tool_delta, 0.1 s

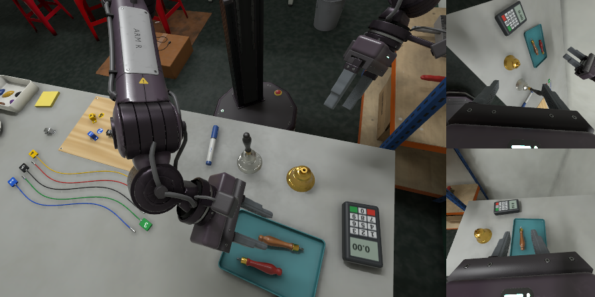R 4 430 65, 68 71 -19, -27 0 -96, 44. L 192 415 315, -46 75 -48, -63 -65 -41, 92. Camera 618, -13 87 47, 99 15 0

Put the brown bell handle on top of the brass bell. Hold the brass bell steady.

R501500499 L506508514488505548500
